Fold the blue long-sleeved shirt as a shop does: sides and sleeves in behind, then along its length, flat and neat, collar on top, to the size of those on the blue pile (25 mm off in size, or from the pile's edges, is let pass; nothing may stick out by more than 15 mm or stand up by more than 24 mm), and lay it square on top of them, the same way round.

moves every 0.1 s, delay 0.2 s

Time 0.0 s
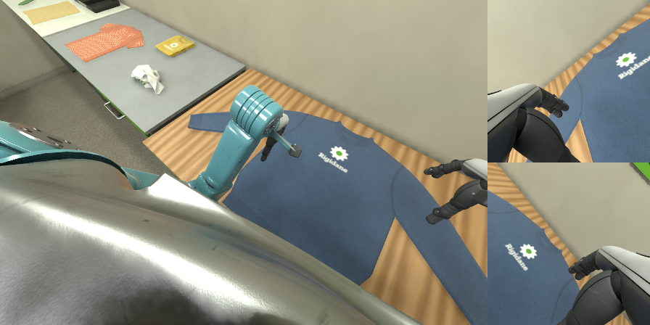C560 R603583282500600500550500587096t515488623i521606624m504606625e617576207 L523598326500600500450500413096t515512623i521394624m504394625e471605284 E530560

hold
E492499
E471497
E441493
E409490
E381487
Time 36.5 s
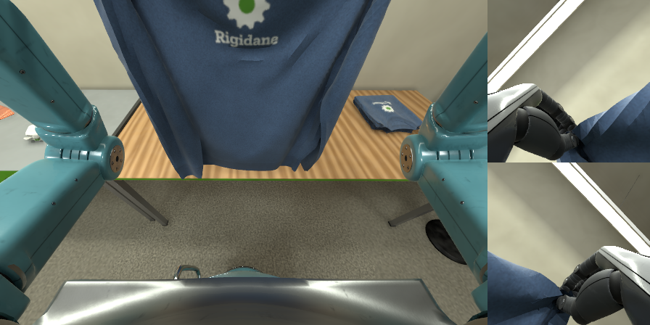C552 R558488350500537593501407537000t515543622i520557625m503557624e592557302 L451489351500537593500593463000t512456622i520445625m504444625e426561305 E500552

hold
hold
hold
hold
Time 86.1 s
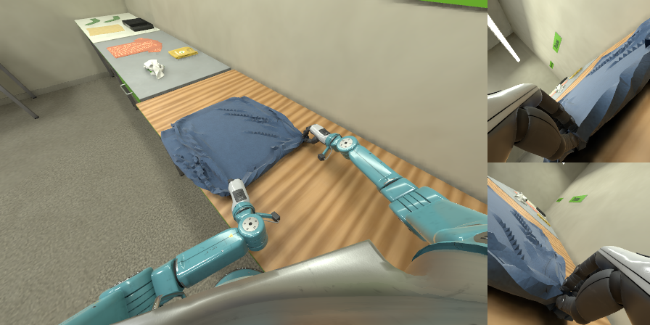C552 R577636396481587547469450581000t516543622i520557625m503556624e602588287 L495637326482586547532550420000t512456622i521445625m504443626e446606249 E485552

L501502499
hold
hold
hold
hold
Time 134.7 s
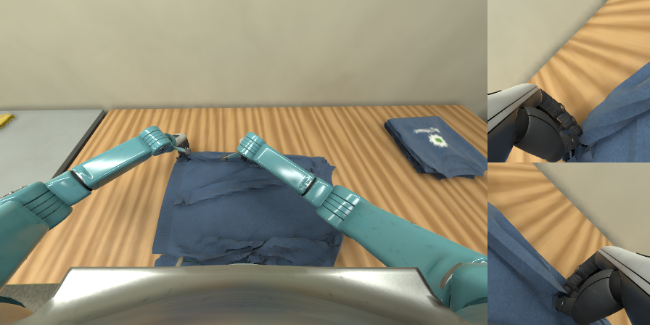C555 R503639357500600501498499600002t515541623i519558625m505557625e560593285 L439638362500600500502500400000t512456622i522447625m503445625e396578279 E500555

R500498491 L501498486t507474487m501512494
R500499490 L500498484
R500500489 L500499483e491496492
R500499490 L500500484
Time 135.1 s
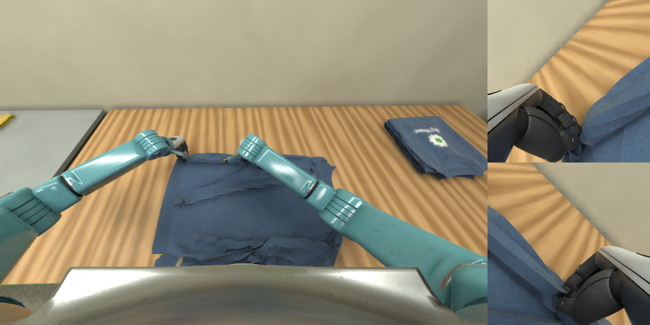C555 R503637353500600501498499600002t515541623i519558625m505557625e562595283 L439637356500600500502500400000t512457622i523448625m503445625e393578275 E500555

R500499491 L500499487
R500500494 L500500491
hold
hold
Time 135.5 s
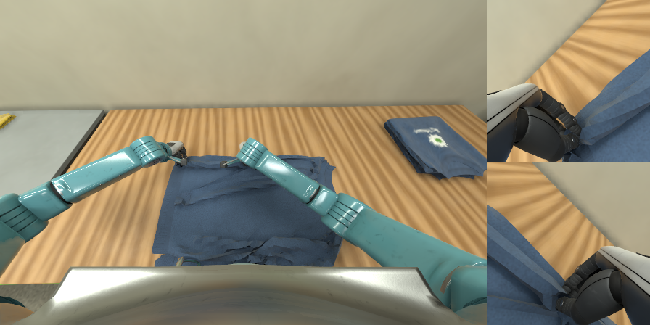C555 R503637349500600501498499600002t515541623i519558625m505557625e563597281 L439636349500600500502500400000t512457622i523447625m502446625e389577271 E500555

L500500500
hold
R500500499 L500500499
R500501497 L500501498
R500502495 L500503496
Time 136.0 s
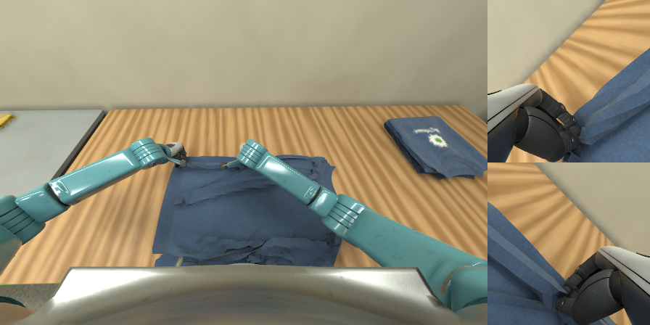C555 R503637348500600500498500600002t515541623i519558625m505557625e563597281 L439636348500600500502500400000t512457622i523447625m502446625e389577271 E500555

R500502493 L499504494
R499502492499501500500e503501498 L499505493
R499503492 L499505493
R499503492 L500505493
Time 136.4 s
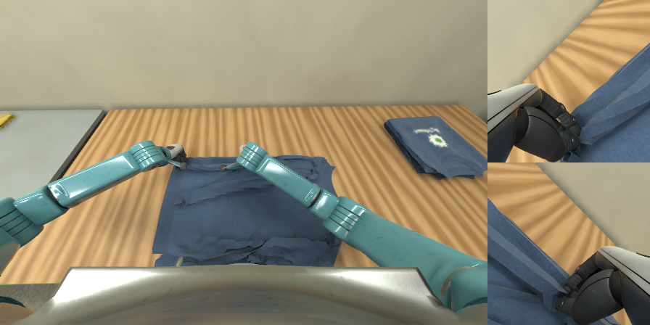C555 R503638346500600500498500600002t515541623i519558625m505557625e564597280 L439638347500600500502500400000t512457622i523447625m502446625e388577270 E500555

R500503492 L500504493
R500502493 L499504494
R500501496t503519492i501486494m499494497 L499503496t506482492i497513494m502506496
Rt501502498i502498498m499503499 Lt504500499i498498498m502496498
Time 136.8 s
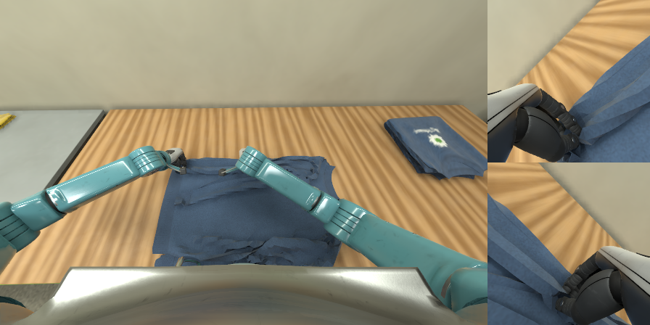C555 R503639343500600500499500600002t515541623i519558625m505557625e564598278 L439639344500600500502500400000t512457622i523447625m502446625e388578268 E500555

R500501500t500488501i502508500m500509500 Lt503515502i499487500m501489500
Rt500485502i501510501m500510501 Lt503518502i499486500m501488500
Rt499485502i500510501m500508501 Lt502516502i499488501
Rt500494501i500504501m500503501 Lt500507501i500496501
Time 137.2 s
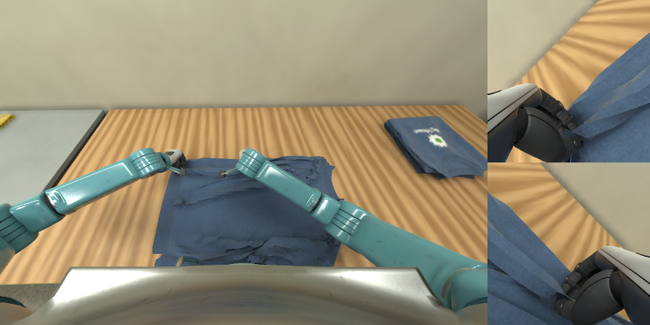C555 R503639342500600500499500600013t515535623i521562624m504563625e565599278 L439640343500600500502500400010t515464623i521439625m504438625e387578268 E500555

Rt500499500m500500499 Lt500502500m500500501
Ri500499500m500499500 Lt500499500
Rt500501500
R500500499 L500500499
hold
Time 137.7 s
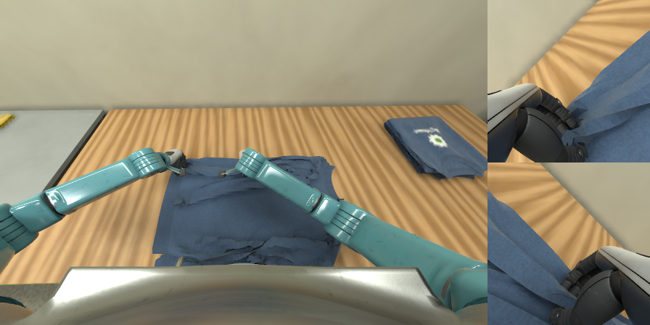C555 R503639342500600500499500600027t515526624i521568626m504567625e565599278 L439640343500600500502500400026t515474624i521432626m504433626e387578268 E500555

R500500499
hold
R500499499t500498500i500502500m500502500 L500500499t500502500i500498499m500498499
R501490497 L500500495
R504480494 L500499491i500499500m500498500
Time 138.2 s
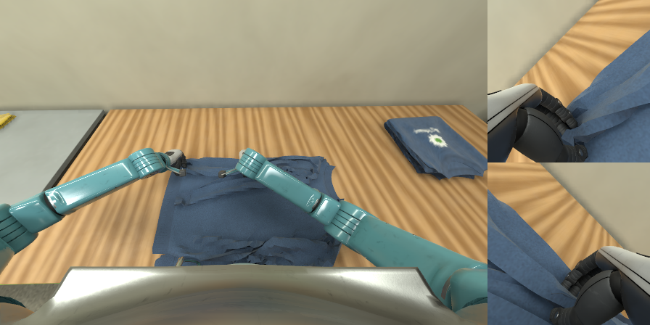C555 R503639342500600500499500600026t515526624i521568625m504567626e565599277 L439640343500600500502500400026t515474624i521432626m504433626e387578267 E500555

R508471494 L500496488
R514467495 L500493487500500501500
R523468497 L498487488
R532471498e526494504 L496480490
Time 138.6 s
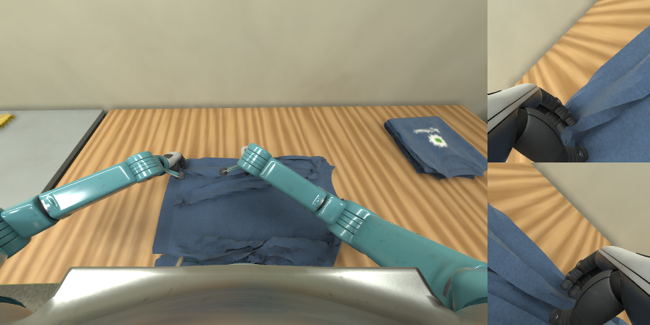C555 R505630340500600500499500600030t515524625i521569626m504569626e567599278 L439639339500600500502500400030t515476624i521431625m504431625e386577266 E500555

R539474499e533493502 L494476493
R544476499e535492498 L494475495
R545480500 L492476498
R544484500 L491478499
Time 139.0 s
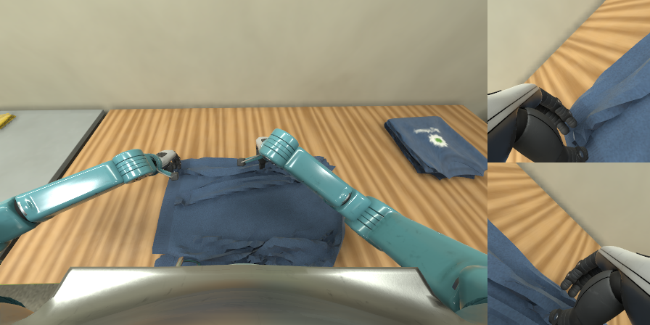C555 R519618339500600500499500600030t515524625i521569626m504569626e577596279 L437630335500600500502500400030t515476624i521431625m504431625e382573263 E500555

R543487501 L489480500
R542489501 L488481500
R543490501 L486482500
R543490501 L484482500
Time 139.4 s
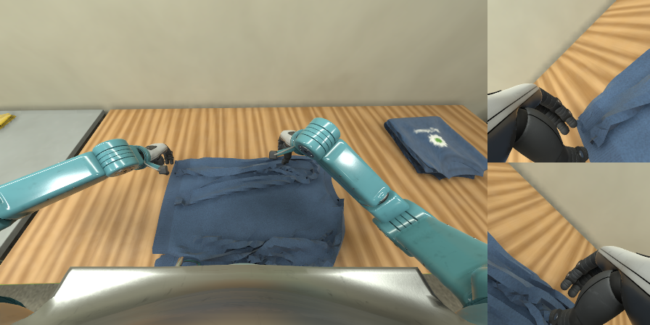C555 R538611339500600500499500600030t515524625i521569626m504569626e591593276 L433621335500600500502500400030t515476624i521431625m504431625e378568262 E500555

R544491501 L482482500
R545493501e533483483 L481483499
R546494500 L481484500
R545495500 L481485500
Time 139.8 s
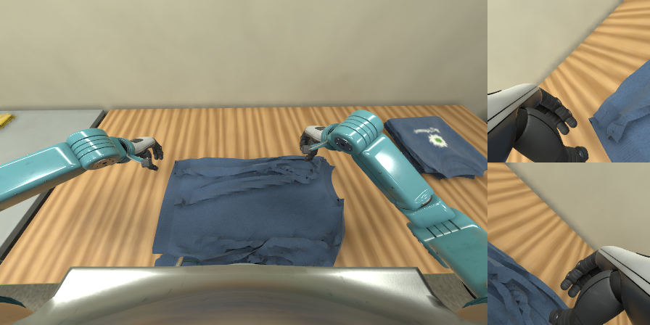C555 R557607339500600500498500600030t515524625i521569626m504569626e605588270 L426614334500600500502500400030t515476624i521431625m504431625e374561259 E500555

R539497501 L484489500
R531499501 L488492500
R518500500 L493496500
hold
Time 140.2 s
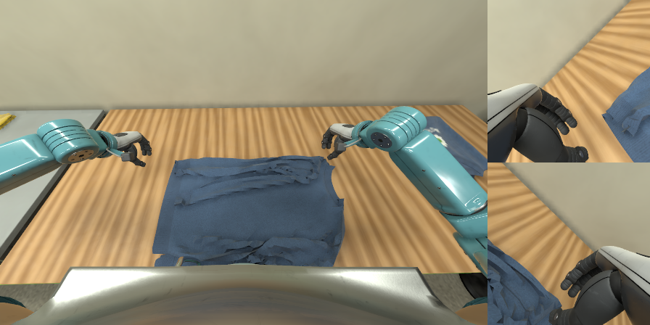C555 R574605339500600500499500600030t515524625i521569626m504569626e617581262 L418608334500600500502500400030t515476624i521431625m504431625e371554255 E500555

hold
hold
B497500500
B489499500
R500499499 B478499501
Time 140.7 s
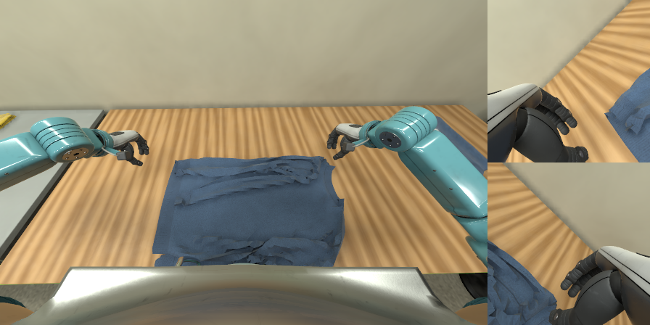C555 R577605339500600500499500600030t515524625i521569626m504569626e619579259 L417607334500600500502500400030t515476624i521431625m504431625e370553254 E500555

B465499502
B455500502
B447500502
B441499502
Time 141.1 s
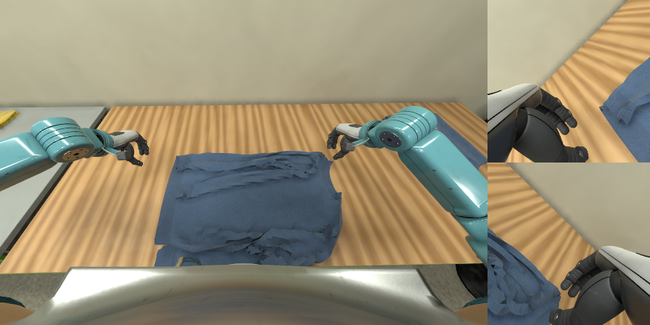C555 R577605339500600499499501600030t515524625i521569626m504569626e619579259 L417608334500600500502500400030t515476624i521431625m504431625e370553254 E500555

B437499502
B437499502
B440499502
B445499502
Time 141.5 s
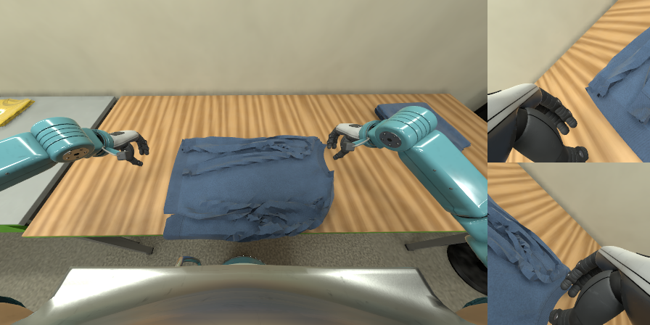C555 R577605339500600500499500600030t515524625i521569626m504569626e619579259 L417607334500600500502500400030t515476624i521431625m504431625e370553254 E500555

B452499501
B461499501
B472500501
B484500501
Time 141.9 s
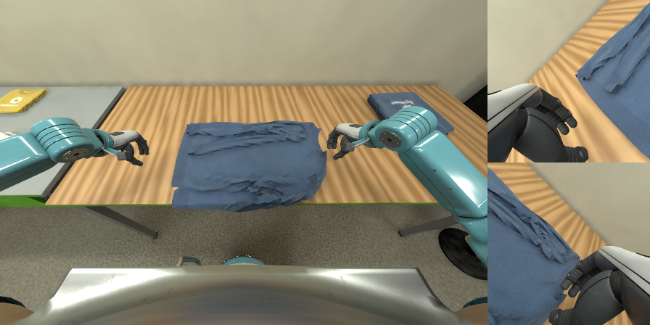C555 R577605339500600500499500600030t515524625i521569626m504569626e619579260 L417607334500600500502500400030t515476624i521431625m504431625e370553255 E500555

hold
hold
hold
hold
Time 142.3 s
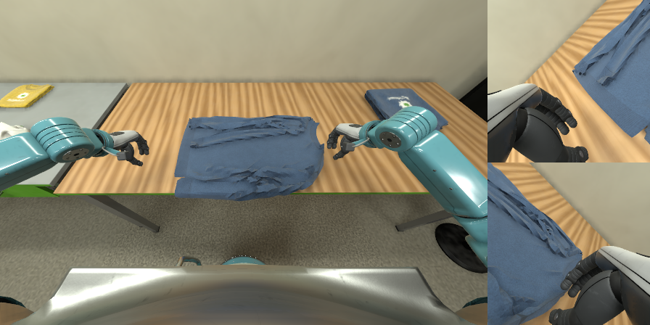C555 R577605339500600500499500600030t515524625i521569626m504569626e619579260 L417607334500600500502500400030t515476624i521431625m504431625e370553255 E500555

hold
hold
hold
L504503498
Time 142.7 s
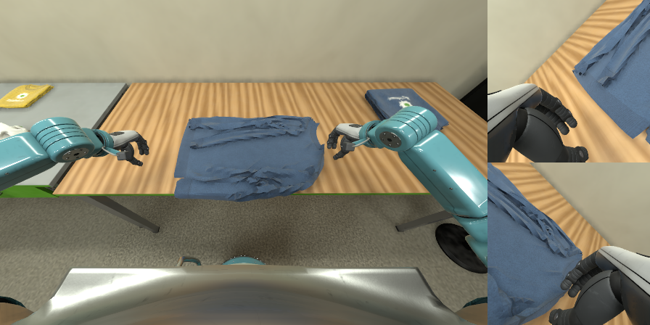C555 R577605339500600500499500600030t515524625i521569626m504569626e619579259 L417607334500600500502500400030t515476624i521431625m504431625e370553254 E500555

L509506496
L515511494
L519515494
L520518493500501500500
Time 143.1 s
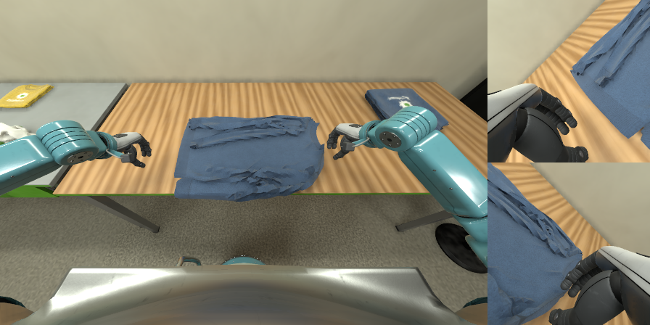C555 R577605339500600500499500600030t515524625i521569626m504569626e619579259 L420609333500600500502500400030t515476624i521431625m504431625e370554255 E500555

L519519493
L518520493
L516520494
L515520496
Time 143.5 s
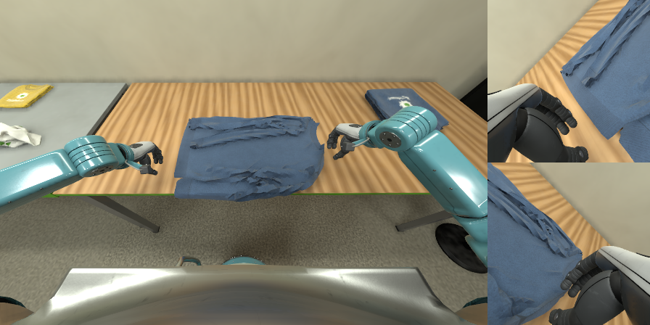C555 R577605339500600500499500600030t515524625i521569626m504569626e619579259 L428617330500600500501500400030t515476624i521431625m504431625e373560257 E500555

L513522496500501499500
L512522497
L510523497
L509524497
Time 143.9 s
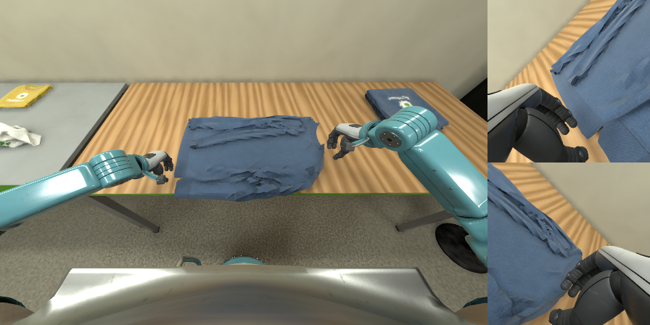C555 R577605339500600500499500600030t515524625i521569626m504569626e619579259 L434626328500600500500500400030t515476624i521431625m504431625e376567258 E500555

L508524498
L506519499
L504514499
hold
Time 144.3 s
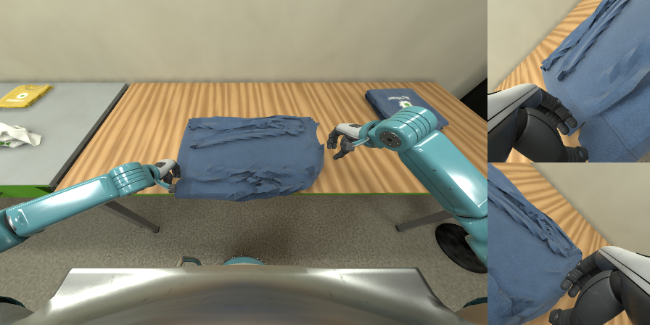C555 R577605339500600500499500600030t515524625i521569626m504569626e619579259 L438636327500600500500500400030t515476624i521431625m504431625e380573258 E500555

L500503500
hold
L500500500
hold
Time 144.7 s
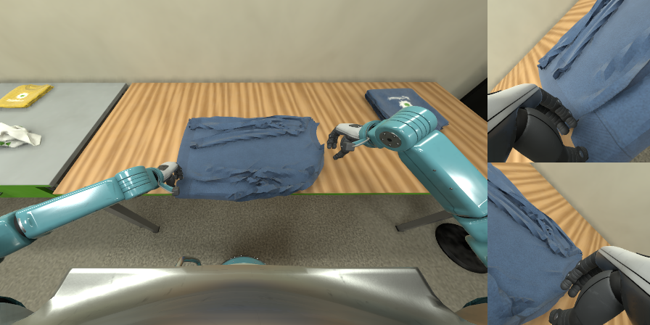C555 R577605339500600500499500600030t515524625i521569626m504569626e619579259 L438638327500600500500500400030t515476624i521431625m504431625e381576258 E500555

hold
hold
L500500501
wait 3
L500501500
L501503499500500501500
L501505499
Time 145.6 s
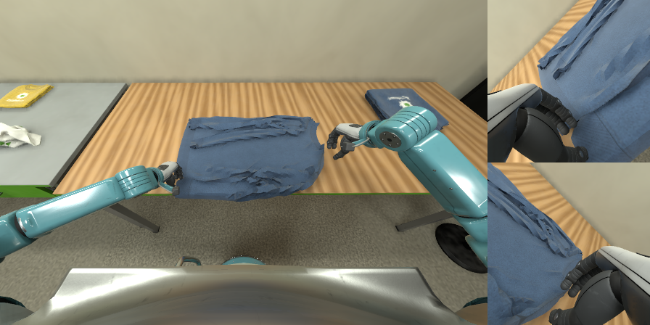C555 R577605339500600500499500600030t515524625i521569626m504569626e619579259 L438638327500600500500500400030t515476624i521431625m504431625e381576258 E500555

L501505499
L501504499
L501504499
hold
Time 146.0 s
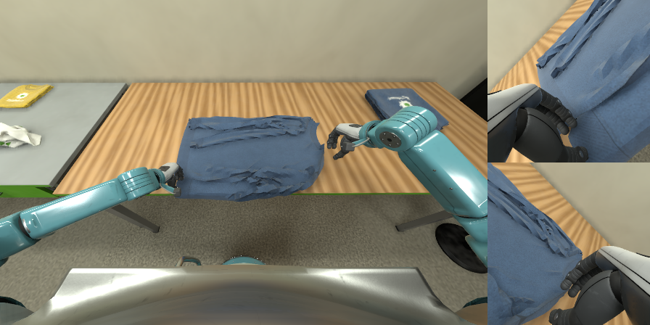C555 R577605339500600500499500600030t515524625i521569626m504569626e619579259 L439640327500600500500500400030t515476624i521431625m504431625e382577258 E500555

hold
hold
L500501500
L500502500
L500503500
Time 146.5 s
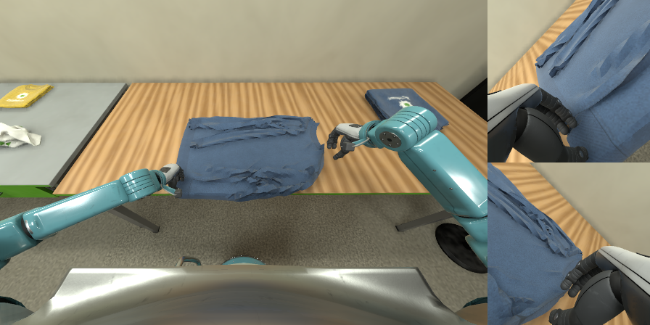C555 R577605339500600500499500600030t515524625i521569626m504569626e619579259 L439641327500600500500500400030t515476624i521431625m504431625e382577258 E500555

L500503500
L500503500
L500503500
L500504500i500499500
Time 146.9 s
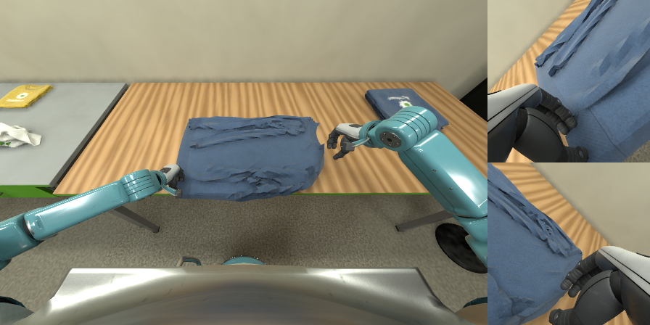C555 R577605339500600500499500600030t515524625i521569626m504569626e619579259 L439642327500600500500500400029t515476624i521431625m504431625e382578258 E500555

hold
L500503499
hold
Li500498500
hold
Li500498501
Lt500498501i500500501m500502501
Lt501494499i500502500m500501500
Lt502481495i500511497m500506498
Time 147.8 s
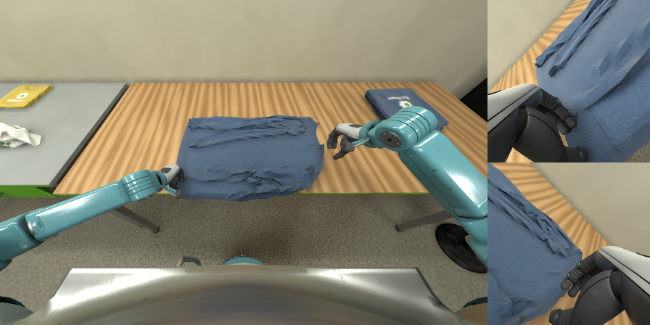C555 R577605339500600500499500600030t515524625i521569626m504569626e619579259 L439642327500600501500501400029t515475624i521432625m504432625e382578258 E500555

Lt503473491i499517495m500510497
Lt502477491i499515495m500509497
Lt501485494i500511496m500507498
L500502500t501489496i500510497
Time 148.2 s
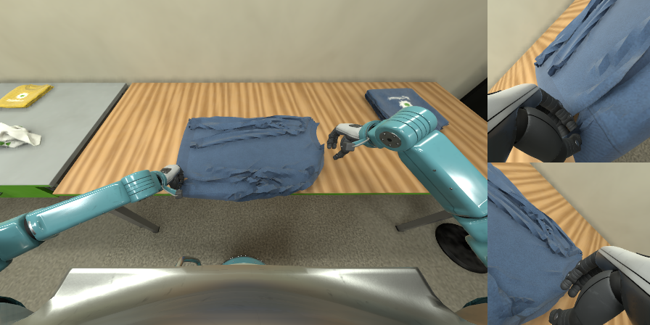C555 R577605339500600500499500600030t515524625i521569626m504569626e619579259 L439642327500600500500500400001t517457620i520442623m504439623e382578258 E500555

Lt500492497i500508498m500503500
L500503500t500495499i499505499m500502501
Lt499499500i500503500m500501501
hold
L500503499t500498500
Lt500495499i500504499m500502500
L500503499t501485494i499510496m501505498
Lt502478490i499515494m501508497
Lt502478489i499516493
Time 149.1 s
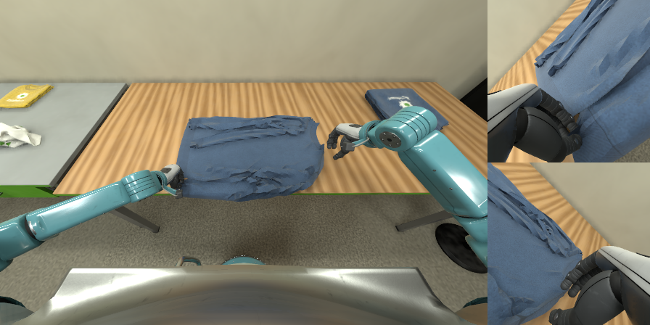C555 R577605339500600500499500600030t515524625i521569626m504569626e619579259 L439642327500600501500501400000t516458622i521443624m504444624e383578258 E500555

Lt502477489
Li499517493m500508497
hold
Lt503476488i500518492
L499503499m500508496
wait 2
L500498497
L500494494
L502488491499500500500i500519492
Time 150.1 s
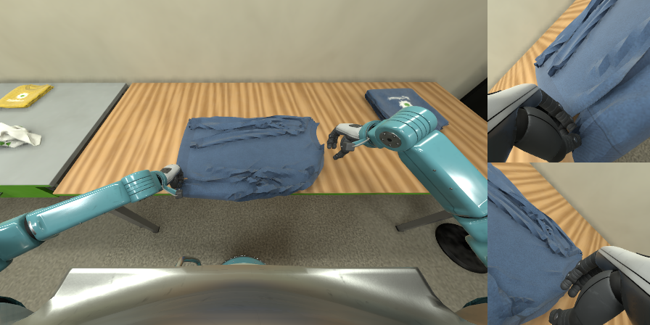C555 R577605339500600500499500600030t515524625i521569626m504569626e619579259 L439642327500600501500501400000t516458622i520443624m504445624e382578258 E500555

L503483487499501500500
L506480485500503500500
L509480483500506500500t504475488m501508497
L511480482499507500500
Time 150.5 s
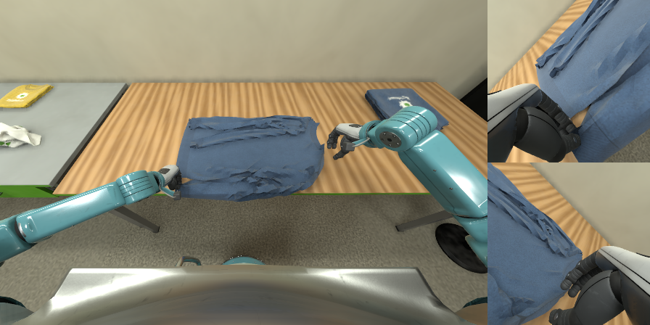C555 R577605339500600500499500600030t515524625i521569626m504569626e619579259 L440638323500600500500500400000t515458622i517443624m504446624e381576257 E500555

L513480483499507500500
L514480486500507500500m501508496
L515480490500507500500
L515480494500507500500m501509496
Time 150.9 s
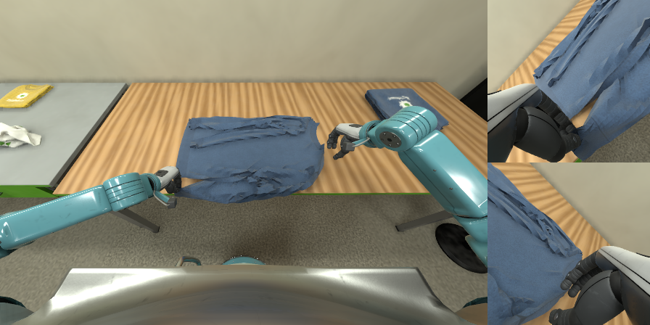C555 R577605339500600500499500600030t515524625i521569626m504569626e619579259 L444629316500600499491499400000t515457622i516443625m504446624e378573256 E500555

L515479498500507500500
L515479500499506500500
L515478501499506500500i503520491
L516477501500506500500
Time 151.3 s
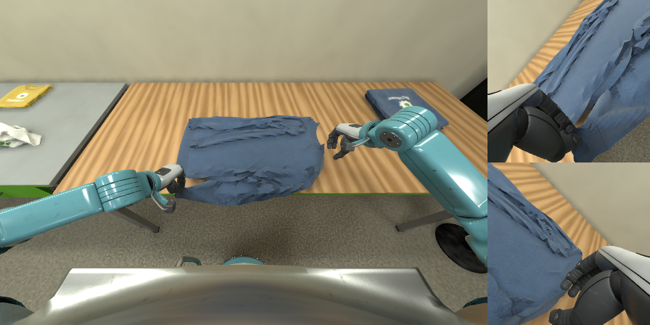C555 R577605339500600500499500600030t515524625i521569626m504569626e619579259 L451620313500600500480500402000t515457622i517443625m504446624e379572258 E500555

L516477500500506500500t503475487
L516478500500505499500t501475487e508498518
L515479501500505499500i496520491
L512484501499504500500
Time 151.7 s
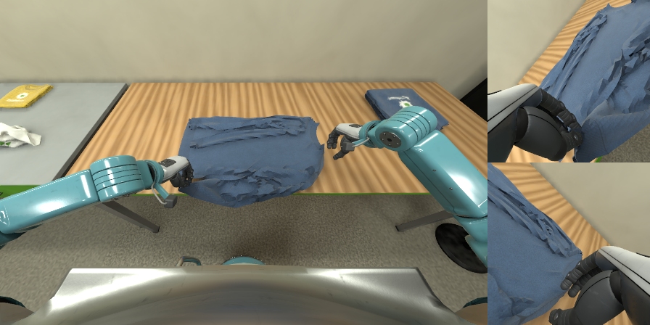C555 R577605339500600500499500600030t515524625i521569626m504569626e619579259 L457611313499600499472499404000t519457622i524444625m505449623e382573265 E500555

L508489501499503500500
L504494501
hold
hold
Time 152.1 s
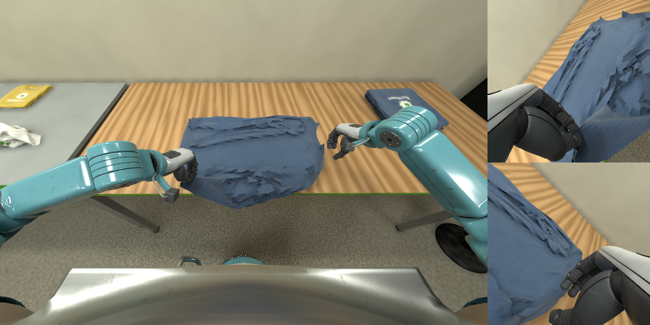C555 R577605339500600500499500600030t515524625i521569626m504569626e619579259 L462604313500600499466499406000t517457622i520443625m505450623e385572271 E500555

hold
hold
hold
hold
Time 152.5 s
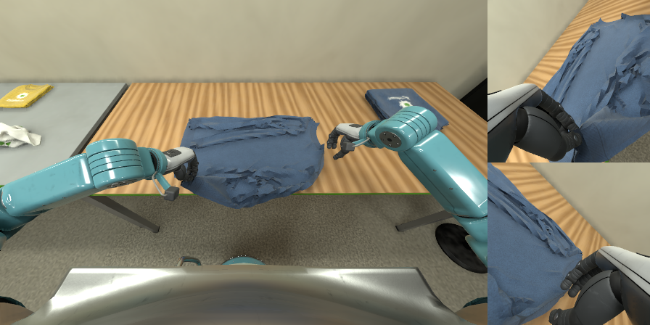C555 R577605339500600500499500600030t515524625i521569626m504569626e619579259 L463603314500600499466499406000t517457622i520443625m505450623e385572271 E500555

hold
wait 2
B494499500
B482498500
B469497500
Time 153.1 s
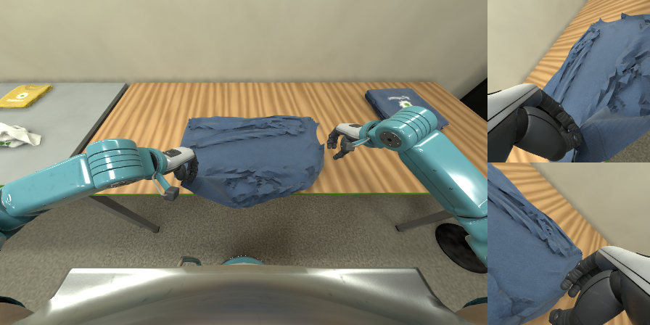C555 R577605339500600500499500600030t515524625i521569626m504569626e619579259 L463603314500600499466499406000t517457622i520443625m505450623e385572271 E500555

B459496500
L500499498501500500500t502474487 B450495500
B443494500
Lm500506497 B439494500
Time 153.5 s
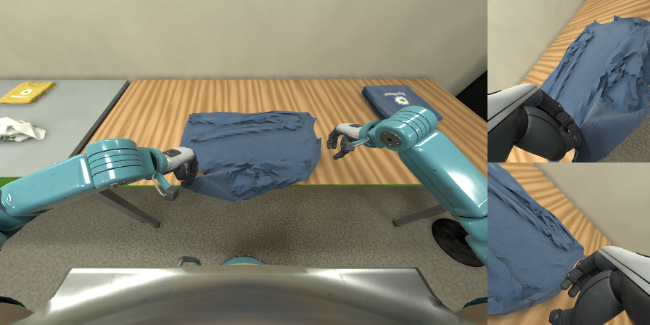C555 R577605339500600500499500600030t515524625i521569626m504569626e619579259 L463603314500600499466499406000t517457622i520443625m505450623e385572271 E500555

Li500522490 B438493500
B439493500
B443494500
B449495500
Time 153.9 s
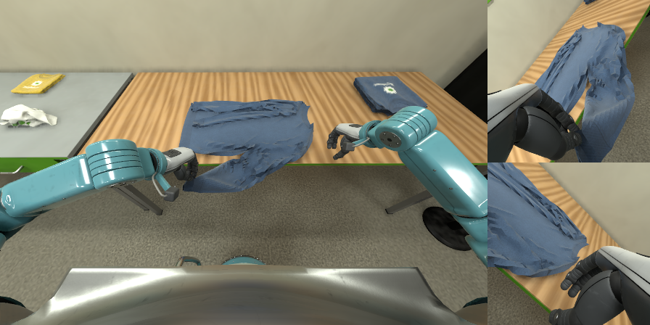C555 R577605339500600500499500600030t515524625i521569626m504569626e619579259 L463603314500600499466499406000t517456622i520443625m504449623e385572272 E500555

B457496500
B467497500
B479498500
hold
